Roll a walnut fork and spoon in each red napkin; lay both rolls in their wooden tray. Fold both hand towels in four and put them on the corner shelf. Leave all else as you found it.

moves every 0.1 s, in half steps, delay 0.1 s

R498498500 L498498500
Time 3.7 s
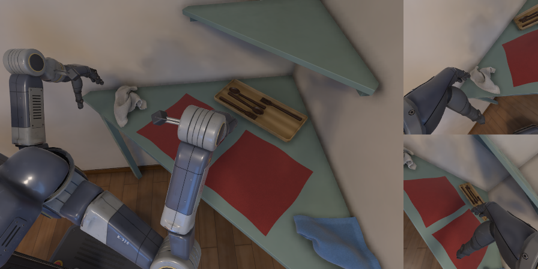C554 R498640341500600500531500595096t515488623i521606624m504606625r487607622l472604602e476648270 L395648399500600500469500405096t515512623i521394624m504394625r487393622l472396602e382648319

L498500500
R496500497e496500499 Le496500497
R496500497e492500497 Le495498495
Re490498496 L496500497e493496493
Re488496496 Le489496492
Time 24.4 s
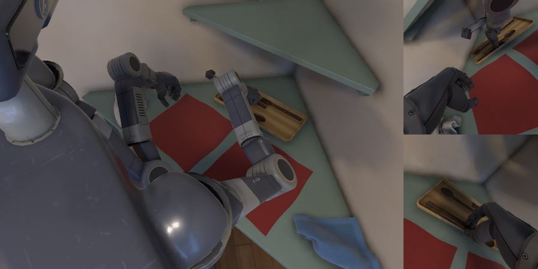C554 R527682407500600500568500573006t515537624i523557625m507558625r489543555l478542550e532643312 L462660399500600500435500424024t515472625i521433625m504434625r488433622l472431609e457651320

R497500404498496500500e513538419
R497502400e505540414
R498502396498496500500e496540408
R498502396e489536405
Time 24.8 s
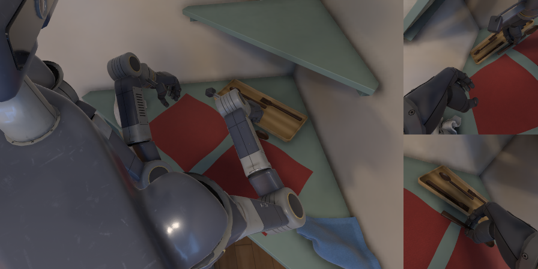C554 R527682386500600500567500574006t515537624i523557625m507558625r489543555l478542550e535652294 L462660399500600500435500424024t515472625i521433625m504434625r488433622l472431609e457651320

R500502399498496500500e481532404
R499502401498496500500e472530405
R497502404498496500500e468526406
R496504410498496500500e468516410
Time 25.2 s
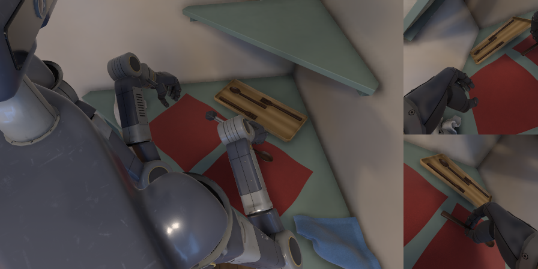C554 R527683367500600501565499576006t515537624i523557625m507558625r489543555l478542550e530660273 L462660398500600500435500424024t515472625i521433625m504434625r488433622l472431609e456651320

R497504418498496500500
R495502428498496502500
R494504436498496502500
R493510444
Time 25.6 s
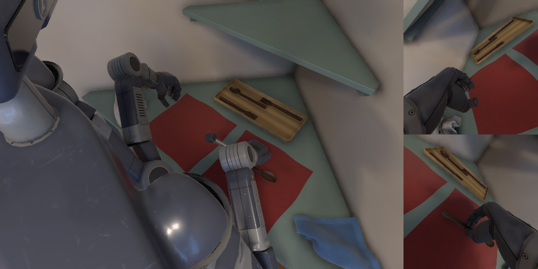C554 R526683348500600501563499578006t515537624i523557625m507558625r489543555l478542550e524662254 L462660398500600500435500424024t515472625i521433625m504434625r488433622l472431609e457651320

R492514450
R491520452
R493524456
R493524469e515462458
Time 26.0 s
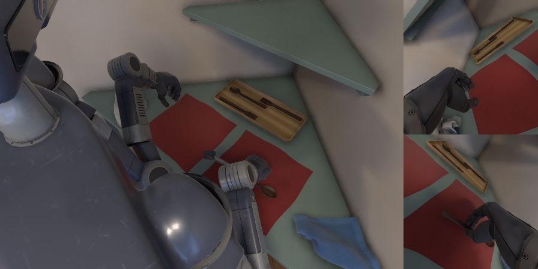C554 R525686336500600500562500579006t515537624i523557625m507558625r489543555l478542550e522656239 L462660398500600500435500424024t515472625i521433625m504434625r488433622l472431609e457651320

R493524479e528462474
R496520489e526472488
R496516497e519484497
R498512500e516486501
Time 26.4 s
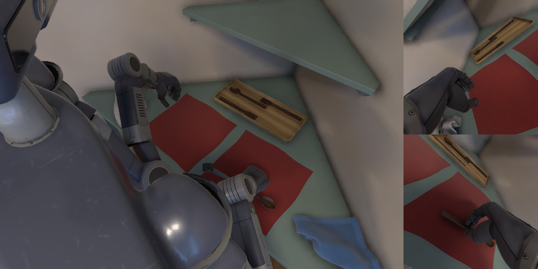C554 R524692330500600500562500579006t515537624i523557625m507558625r489543555l478542550e526649233 L462660398500600500435500424024t515472625i521433625m504434625r488433622l472431609e457651320

R498510500e516488502
R498506500
hold
hold
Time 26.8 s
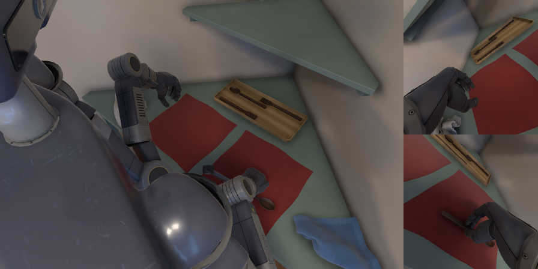C554 R524694330500600500562500579006t515537624i523557625m507557625r489543555l478542550e529646233 L462660398500600500435500424024t515472625i521433625m504434625r488433622l472431609e456651320

hold
hold
hold
R498498502
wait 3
Rt501508498i500496499m500496499
Rt499500500i500499500m500499500
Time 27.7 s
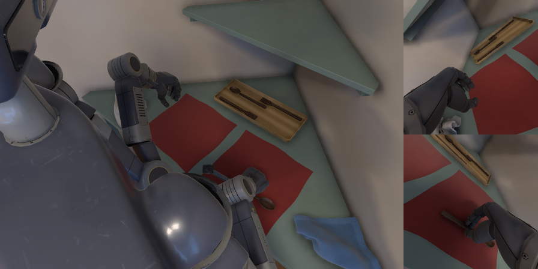C554 R524694330500600500562500579006t515537624i523557625m507557625r489543555l478542550e529647233 L462660398500600500435500424024t515472625i521433625m504434625r488433622l472431609e456651320

Rt500498500i500501500m500501500
Rt500498500i499503500m500503500
Rt500497500i500504500m500504500
Rt500492500i500508500m500508500r500499502l500499501
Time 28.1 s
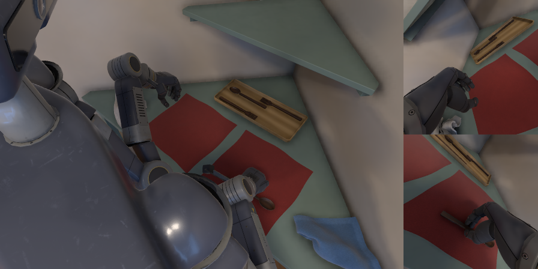C554 R524694330500600500562500579010t515534625i523559626m507559626r489543555l478542550e529647233 L462660398500600500435500424024t515472625i521433625m504434625r488433622l472431609e456651320

Rt500493500i500506500r501496504l501498505
Ri500504500r500499505l501499504
Rr500499503l501499506
Rr500500506
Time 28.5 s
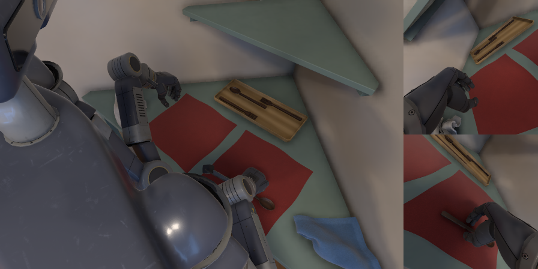C554 R524694330500600500562500579024t515527625i523566626m507566626r490540559l478540554e529647233 L462660398500600500435500424024t515472625i521433625m504434625r488433622l472431609e456651320

Rl501499504
Rr500499505
Rr500500502
Rl500500501
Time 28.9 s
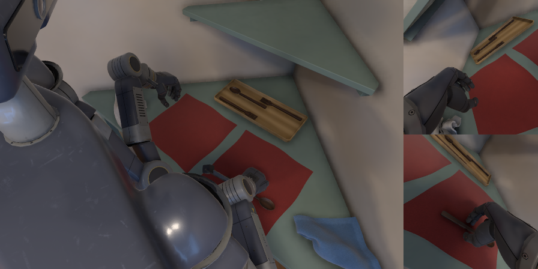C554 R524694330500600500562500579025t515527625i523566626m507567626r490540564l479539558e529647233 L462660398500600500435500424024t515472625i521433625m504434625r488433622l472431609e456651320

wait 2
R498490500
R498480500
R498476502
R499476504
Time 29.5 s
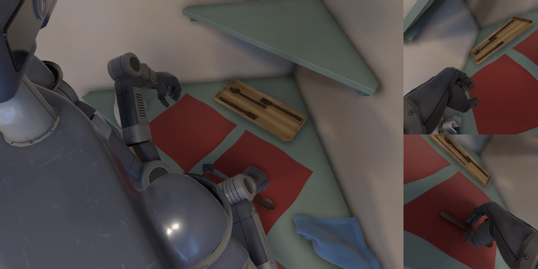C554 R524692330500600500562500579025t515527625i523566626m507567626r490540566l479539560e529647233 L462660398500600500435500424024t515472625i521433625m504434625r488433622l472431609e456651320

R504474513
R510472524500504498500
R518470541
R522470554500504500500
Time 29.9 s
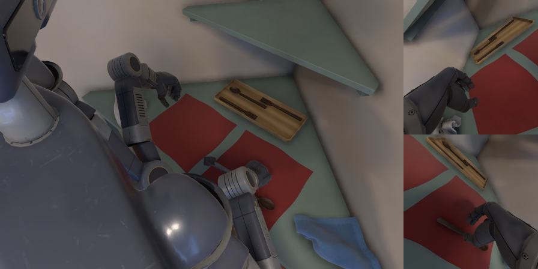C554 R525687332500600500562500578025t515527625i523566626m507567626r490540566l479539560e531649238 L462660398500600500435500424024t515472625i521433625m504434625r488433622l472431609e456651320

R523476560500506500500
R525484563e521514574
R527492563e526502567
R530496565e527494563
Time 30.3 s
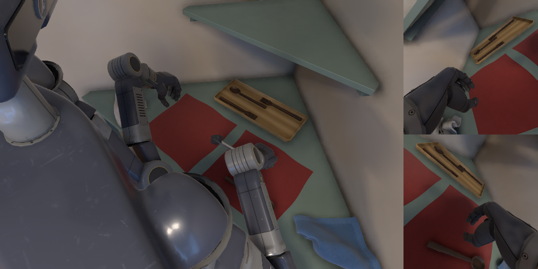C554 R531681346500600499565501576025t515527625i523566626m507567626r490540566l479539560e534654253 L462660398500600500435500424024t515472625i521433625m504434625r488433622l472431609e456651320

R536498570e527490563
R537500577e526484567
R538502581e526478569
R542502583502502498500e524474568
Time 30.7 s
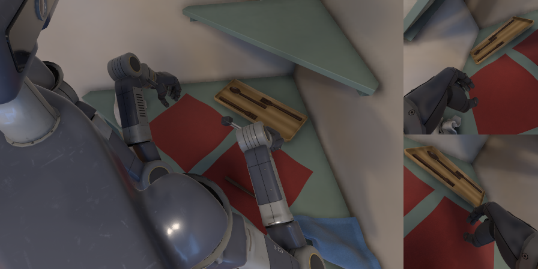C554 R538681359500600499565501576025t515527625i523566626m507567626r490540566l479539560e540652268 L462660398500600500435500424024t515472625i521433625m504434625r488433622l472431609e457651320

R544500584e519472570
R544500584e515470571
R544502584e512468569
R542504579e506468568
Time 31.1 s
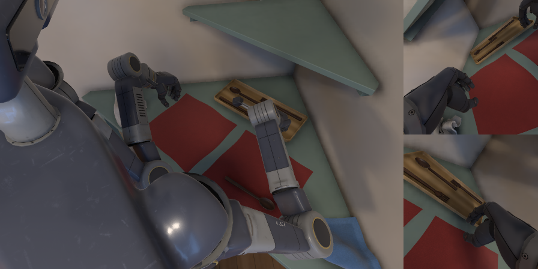C554 R548682380500600499566501575025t515527625i523566626m507567626r490540566l479539560e545645284 L462660398500600500435500424024t515472625i521433625m504434625r488433622l472431609e457651320

R541504573e500470563
R538502567e497472560
R535502558e494474554
R530504551e493476547
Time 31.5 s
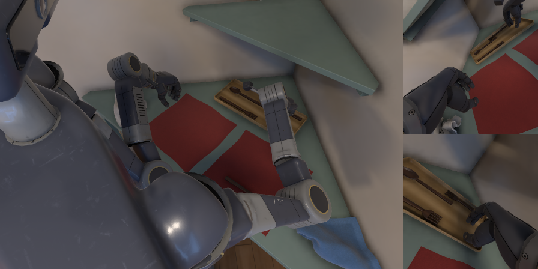C554 R557683397500600499566501575025t515527625i523566626m507567626r490540566l479539560e545639298 L462660399500600500435500424024t515472625i521433625m504434625r488433622l472431609e456651320

R528506543
R525506536
R519508531
R518510527
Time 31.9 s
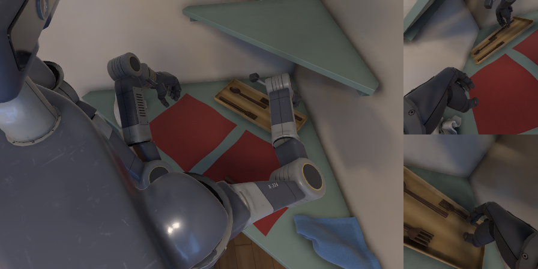C554 R563684407500600500566500575025t515527625i523566626m507567626r490540566l479539560e543634308 L462660399500600500435500424024t515472625i521433625m504434625r488433622l472431609e457651320

R517510523
R513510520
R506506511
hold
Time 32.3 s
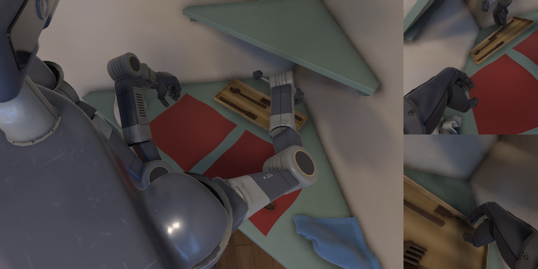C554 R567687413500600500566500575025t515527625i523566626m507567626r490540566l479539560e540632315 L462660399500600500435500424024t515472625i521433625m504434625r488433622l472431609e457651320

hold
hold
hold
hold
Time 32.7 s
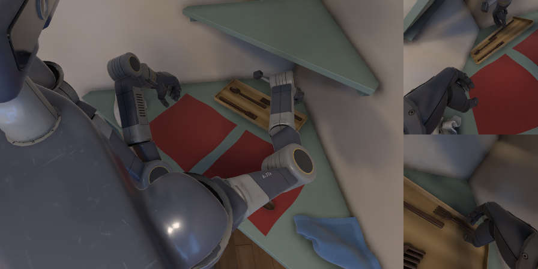C554 R567687413500600500566500575025t515527625i523566626m507567626r490540566l479539560e539632315 L462660399500600500435500424024t515472625i521433625m504434625r488433622l472431609e457651320

hold
R498498498
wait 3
R496500497
R498506498
R498510498
R498510500
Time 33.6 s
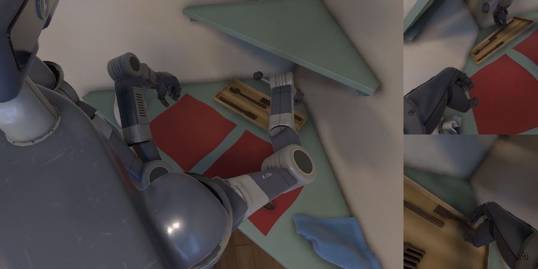C554 R567688413500600500566500575025t515527625i523566626m507567626r490540566l479539560e539632315 L462660398500600500435500424024t515472625i521433625m504434625r488433622l472431609e457651320

R498508500
R498508500
R498506498
R498504498
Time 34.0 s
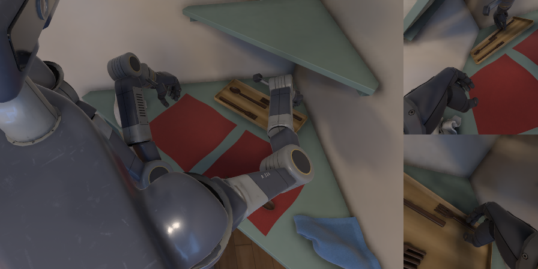C554 R567691413500600500566500575025t515527625i523566626m507567626r490540566l479539560e538633315 L462660399500600500435500424024t515472625i521433625m504434625r488433622l472431609e457651320

R498504498
R497504495m499500500
hold
R493502493
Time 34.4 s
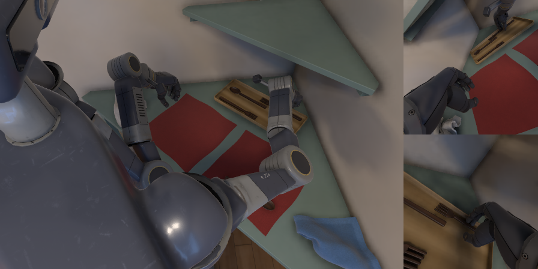C554 R567691413501600501566499575024t515527625i523566626m506566625r490540566l479539560e538633315 L462660398500600500435500424024t515472625i521433625m504434625r488433622l472431609e457651320

R491504491
R492504489
Rt500506500i500495500m500495500
hold
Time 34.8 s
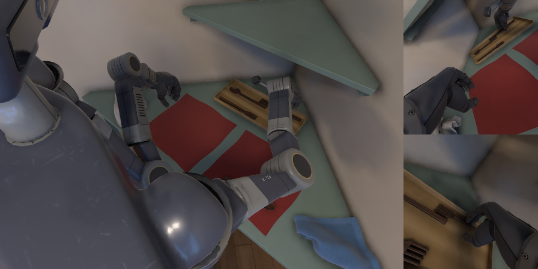C554 R566691412501600501566499575025t515527625i523566626m506567625r490540566l479539560e539634313 L462660399500600500435500424024t515472625i521433625m504434625r488433622l472431609e457651320

R498504500
R500504500t501505499i500497499
R500504500t500500499i500499500
R500504500t500499500m501499501
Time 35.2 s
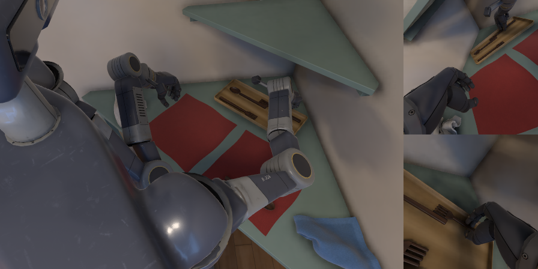C554 R566691412501600501566499575012t515534624i523561625m506561625r490540566l479539560e539634313 L462660399500600500435500424024t515472625i521433625m504434625r488433622l472431609e457651320

R500506500i501500500
R500506500
R500506500m500502502
R498506500i500501500
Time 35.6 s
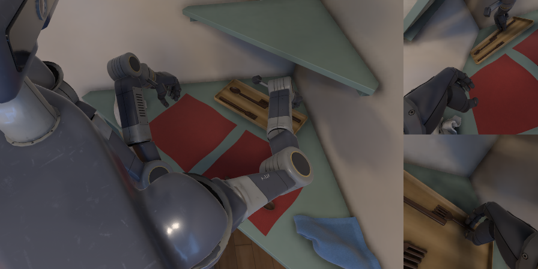C554 R567692413501600500566499575014t515532625i524561625m507560625r490540566l479539560e538634314 L462660398500600500435500424024t515472625i521433625m504434625r488433622l472431609e457651320

R500502502m500503501
hold
Rm500504501
Rm500504501
Rm500505501
R498502498t500502500m500501501
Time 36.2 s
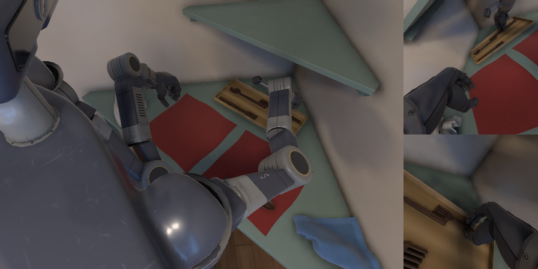C554 R567692413501600500566499575014t515532625i524562625m506559625r490540566l479539560e538634315 L462660398500600500435500424024t515472625i521433625m504434625r488433622l472431609e457651320

Rt501506498i499497499m500498499r500500499l500500499
Rt501510497i499495499m500495498r500500497l500500497
R498498498t501510497l501500497
Rt501512496i499494498m500494497r500500497
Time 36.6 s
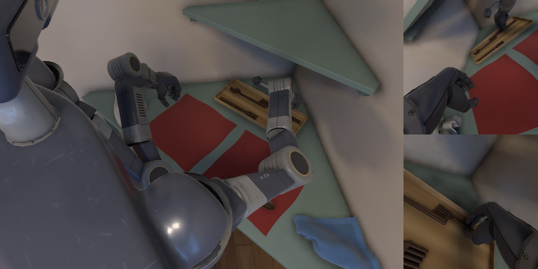C554 R567693413500600500566500575008t516536624i523560625m506559625r490540565l478539559e538634315 L462660399500600500435500424024t515472625i521433625m504434625r488433622l472431609e457651320

Rm499494498r500500497l501501498
Rl501501498
Rr500500497l500500498
Rr500500497l500500498
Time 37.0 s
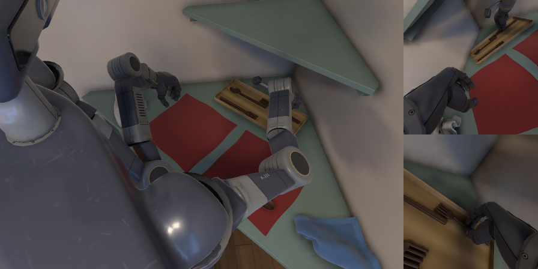C554 R567693413500600500566500575006t516537623i523559625m506558625r490540561l479540555e538634315 L462660398500600500435500424024t515472625i521433625m504434625r488433622l472431609e457651320

Rl500500498
hold
Rt500510497r500501498l500501498
hold
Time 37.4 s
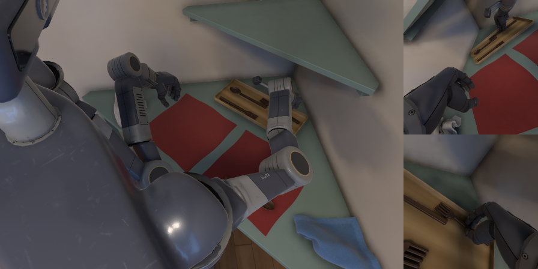C554 R567693413500600500566500575006t516537623i523559625m506558625r490540558l479540553e538634315 L462660399500600500435500424024t515472625i521433625m504434625r488433622l472431609e457651320

R496492497
R496484497t500511497r499501499l500501499
R497480495
R493478493
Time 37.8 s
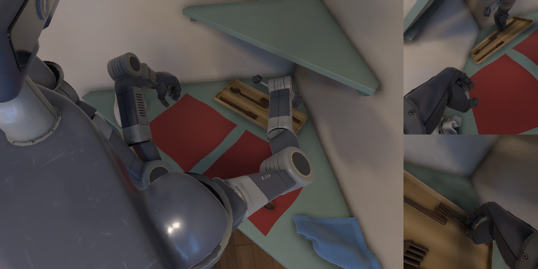C554 R567691413500600500566500575006t515537624i523559625m506558625r490541557l478541551e538634314 L462660399500600500435500424024t515472625i521433625m504434625r488433622l472431609e457651320

R486474486t501511496r500502499e514494486
R482470475
R475472464
R468480457498500502500
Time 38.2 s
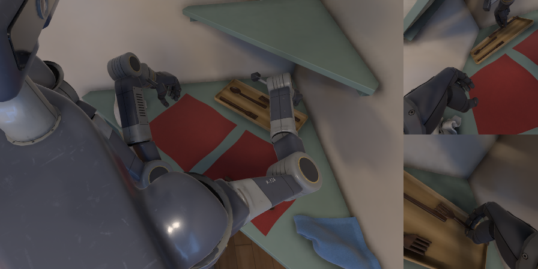C554 R564685409501600500566499575006t515537624i523559625m506558625r490543556l478542551e542633310 L462660399500600500435500424024t515472625i521433625m504434625r488433622l472431609e457651320

R467488452495498503500
R465496450493496505500
R464498446493494505500e510514459
R461500439493494505500e509516455
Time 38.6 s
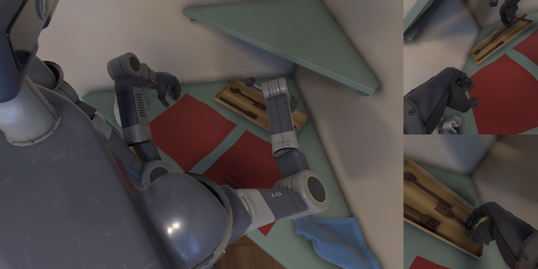C554 R558683400499600498565503576006t515537624i523559625m506558625r490543556l478542551e544637301 L462660398500600500435500424024t515472625i521433625m504434625r488433622l472431609e457651320

R458500433493496505500e506520450
R457500428493496505500e502522450
R455498426493494507500e498522449
R455498424491494507500e496522449
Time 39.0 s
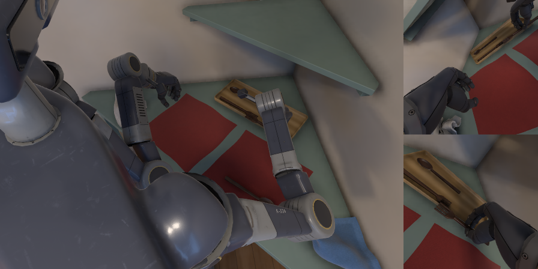C554 R548683383495600493561509578006t515537624i523559625m506558625r490543556l478542551e546642290 L462660398500600500435500424024t515472625i521433625m504434625r488433622l472431609e457651320

R455500424491496505500e494520450
R455500426493496505500e492520450
R455500428493496505500e489518452
R457500428491494505500e489516454
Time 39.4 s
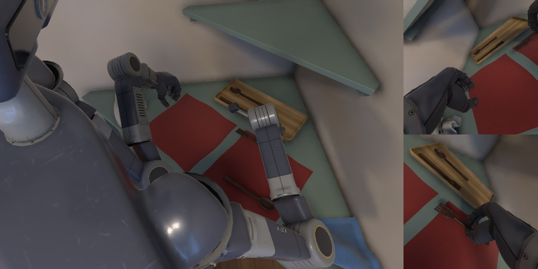C554 R539683368492599488559514580006t515537624i523559625m506558625r490543556l478542551e544647278 L462660398500600500435500424024t515472625i521433625m504434625r488433622l472431609e457651320

R460500433491494505500e488514458
R463500440493496507500e488512462
R466500446493496507500
R469502451493496505500
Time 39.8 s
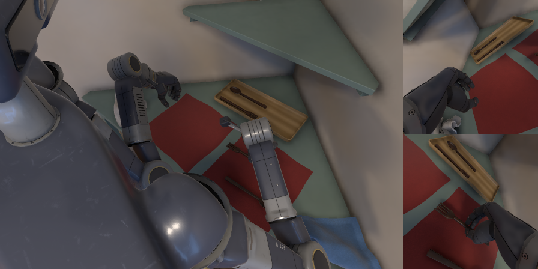C554 R530683352488598483555521581006t515537624i523559625m506558625r490543556l478542551e541650268 L462660398500600500435500424024t515472625i521433625m504434625r488433622l472431609e457651320

R470506457495496503500
R472510459
R472516461498500500500
R475520466e481508465
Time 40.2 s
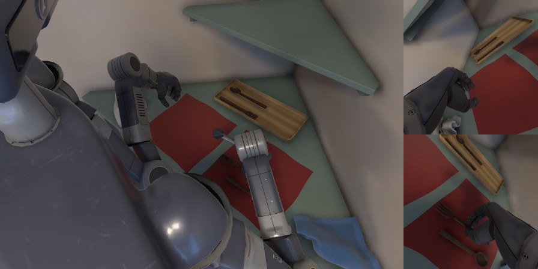C554 R524685342486597480553524581006t515537624i523559625m506558625r490543556l478542551e537653260 L462660398500600500435500424024t515472625i521433625m504434625r488433622l472431609e457651320

R482522475e487502470
R487520482e489502478
R491516491
R496512497
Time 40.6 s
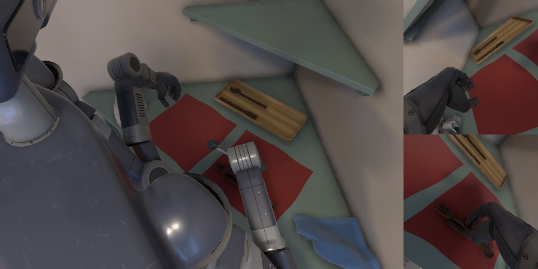C554 R521689337487597479553525581006t515537624i523559625m506558625r490543556l478542551e533654253 L462660398500600500435500424024t515472625i521433625m504434625r488433622l472431609e456651320

R498510500
R496508499t500511496m500494497
R496506499
R498506498
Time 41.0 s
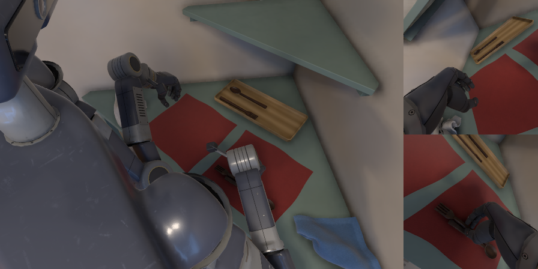C554 R520692337486597479553525581006t515537624i523559625m506558625r490543556l478542551e533655252 L462660398500600500435500424024t515472625i521433625m504434625r488433622l472431609e457651320

hold
hold
hold
hold
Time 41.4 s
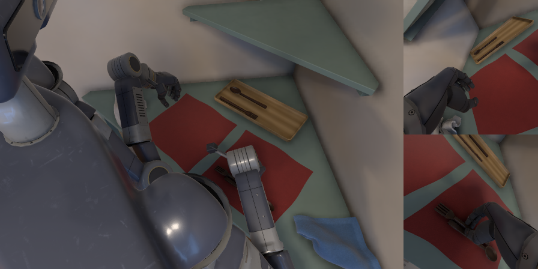C554 R520693337486597479553525581006t515537624i523559625m506558625r490543556l478542551e532655252 L462660398500600500435500424024t515472625i521433625m504434625r488433622l472431609e457651320

hold
hold
hold
Rt500508497i500496499m500495498
Rt500503499i500499499m500498499
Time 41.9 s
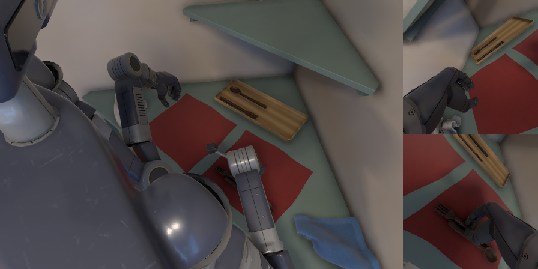C554 R520693337486597479553525581006t515537624i523559625m506558625r490543556l478542551e532655252 L462660398500600500435500424024t515472625i521433625m504434625r488433622l472431609e457651320

Rt500499500i500501500m500501500
Rt500498500i500502500m500502500
Rt500497500i500504500m500503500
Rt500497500m500503500
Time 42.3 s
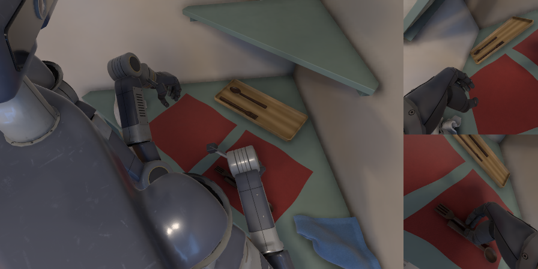C554 R520693337486597479553525581009t515535624i523560625m506559625r490543556l478542551e532655252 L462660398500600500435500424024t515472625i521433625m504434625r488433622l472431609e457651320

Rt500497500m500503500r500499501l500499501
Rt500497500m500503500r500499502l500500503
Ri500501501r500498506l500499503
Rt500498501r500499504l501498506
